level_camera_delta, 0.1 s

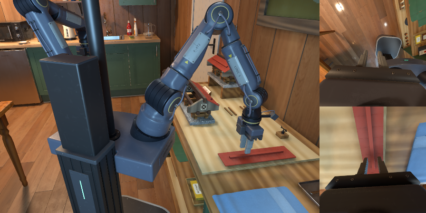R 340 539 702, 0 100 0, 16 0 -99, 28. L -392 327 1162, 0 100 0, 93 0 -36, 29. Base. Camera 610, -1 44 90, 100 1 0

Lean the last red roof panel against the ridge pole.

R542515507500500500500 L500500500 B500500500
